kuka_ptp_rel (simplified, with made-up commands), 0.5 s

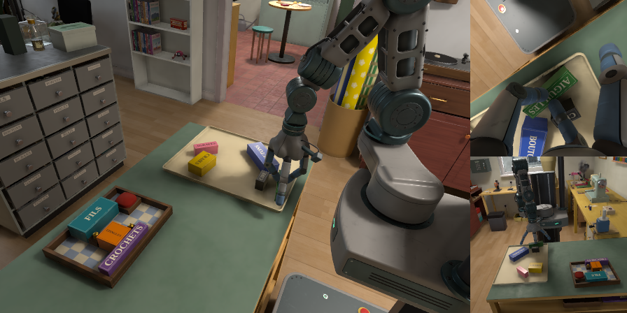R joints 69 -90 11 145 0 24 8, 338 -74 60, -1 0 -100, 98 21 -1, 7, tips 0 -14 156, 106 0 152, 0 13 156, -106 0 152. Torso joints 587. Base. Camera 229 616 605, 29 -76 -58, -91 -41 8

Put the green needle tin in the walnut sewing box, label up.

PTP_REL {A1 5.01, A2 -8.20, A3 0.00, A4 -12.96, A5 0.07, A6 12.93, A7 4.31}
GRIP(0.0)
SET_thumb({thumb_x 0.0, thumb_y 2.7, thumb_z -1.5})
SET_index({index_x -4.9, index_y 0.0, index_z 2.6})
SET_middle({middle_x 0.0, middle_y -2.9, middle_z -2.3})
SET_ring({ring_x 4.9, ring_y 0.0, ring_z 2.6})
SET_torso({t1 1.7})
